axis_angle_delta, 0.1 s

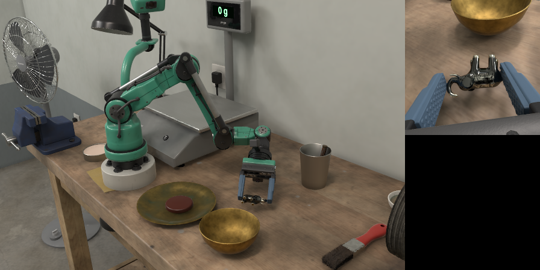R 340 -142 35, -10 -88 -46, -99 8 6, 56. Camera 346 -1017 571, -12 91 -40, 99 11 -5

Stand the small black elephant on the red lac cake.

position: -2.8 -0.2 1.4; rotation: 0.91 0.36 -0.20 18.1; gripper: 4.7
